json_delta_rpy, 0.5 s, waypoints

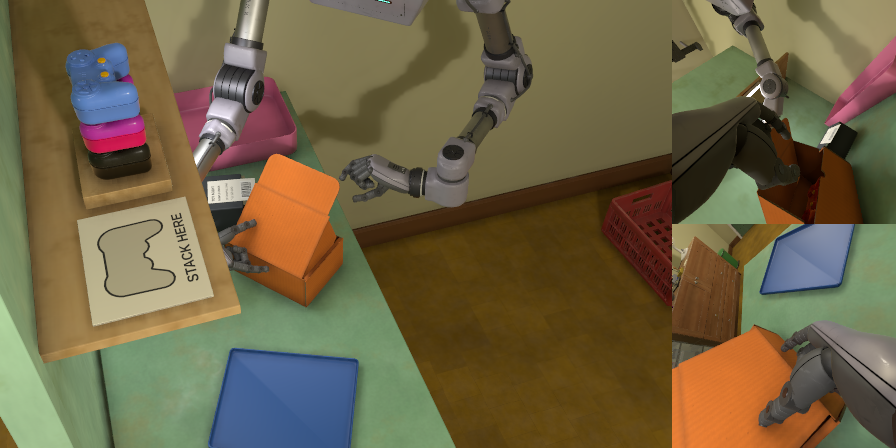R 442 -75 107, -78 52 -35, 61 52 -60, 62, tips 15 -6 125, 25 98 126, 5 43 74, -11 40 66, -27 38 59. L 256 69 181, 37 -70 -61, 15 69 -71, 24, tips 15 -20 124, 23 -73 125, 5 -44 74, -11 -40 66, -27 -38 60. Base. Camera 1431 546 1382, -64 -28 -72, -40 91 1

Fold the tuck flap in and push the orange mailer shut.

{"right": {"position": {"x": -0.5, "y": 0.2, "z": -0.5}, "rotation": {"roll": 0.0, "pitch": -0.1, "yaw": 0.0}, "grip": 0.62, "thumb": {"thumb_x": -1.0, "thumb_y": 1.1, "thumb_z": -0.8}, "middle": {"middle_x": 0.0, "middle_y": 0.3, "middle_z": -0.2}, "ring": {"ring_x": -0.1, "ring_y": 0.0, "ring_z": -0.4}, "little": {"little_x": 0.0, "little_y": 0.0, "little_z": 0.1}}, "left": {"position": {"x": -32.4, "y": -38.1, "z": 53.8}, "rotation": {"roll": -8.7, "pitch": 31.3, "yaw": -9.8}, "thumb": {"thumb_x": -0.1, "thumb_y": 0.0, "thumb_z": 0.0}, "index": {"index_x": -0.2, "index_y": -0.1, "index_z": 0.0}, "middle": {"middle_x": 0.0, "middle_y": 0.0, "middle_z": 0.1}, "ring": {"ring_x": -0.1, "ring_y": 0.4, "ring_z": -0.5}, "little": {"little_x": 0.0, "little_y": 0.0, "little_z": 0.1}}, "base": {"forward": 0.0, "left": 0.1, "turn_left": 0.0}}
